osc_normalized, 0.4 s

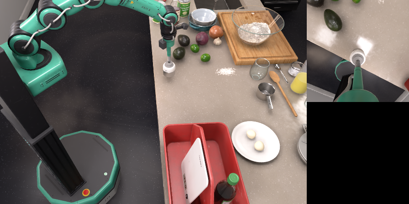R 531 -333 105, 5 -4 -100, -18 -98 3, 0. Camera -207 -885 961, 47 41 -78, 66 -75 0

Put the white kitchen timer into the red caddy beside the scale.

[-0.030, -0.029, 0.080, -0.012, -0.020, 0.000, 1.00]
